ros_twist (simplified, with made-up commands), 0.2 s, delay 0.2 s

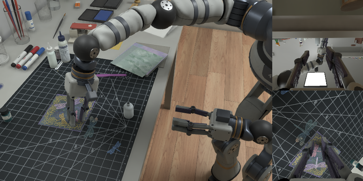R 669 -271 29, 28 1 -96, 95 -12 28, 22. L 426 -78 41, 63 -78 0, 78 63 0, 52. Camera 856 292 648, -44 -60 -67, -81 59 0

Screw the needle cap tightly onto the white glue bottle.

right_twist: {linear: {x: -0.031, y: 0.001, z: 0.069}, angular: {x: -0.04, y: 0.02, z: 0.22}}
right_gripper: {position: 0.030}
left_twist: {linear: {x: 0.057, y: -0.077, z: -0.015}, angular: {x: 0.00, y: 0.00, z: 0.00}}
left_gripper: {position: 0.052}
